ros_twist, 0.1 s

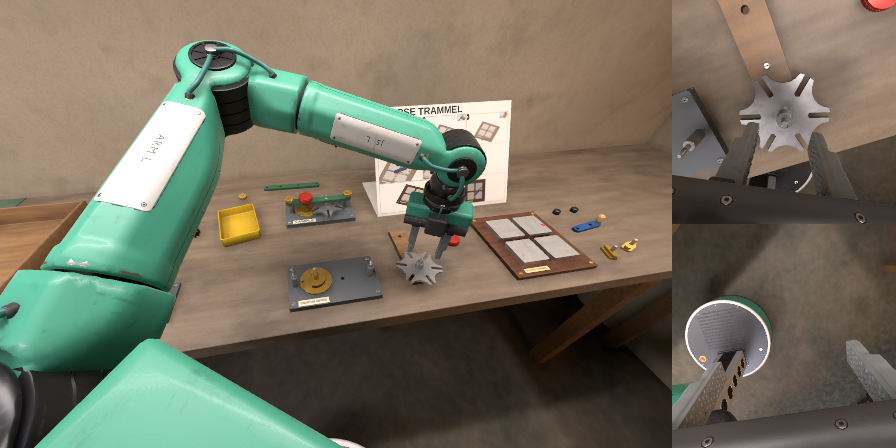R 340 -450 1261, 0 0 -100, 0 -100 0, 110. L 542 12 939, -1 1 -100, 6 -100 -1, 46. Base. Head 24 41. Camera 131 33 1333, 68 31 -66, 41 -91 0

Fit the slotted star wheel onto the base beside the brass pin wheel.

right_twist: {linear: {x: 0.000, y: 0.000, z: 0.000}, angular: {x: 0.00, y: 0.00, z: 0.00}}
right_gripper: {position: 0.110}
left_twist: {linear: {x: -0.003, y: -0.003, z: -0.058}, angular: {x: 0.00, y: 0.01, z: 0.09}}
left_gripper: {position: 0.043}
cmd_vel: {linear: {x: 0.000, y: 0.000}, angular: {z: 0.00}}
head: {pan: 0.00, tilt: 0.00}
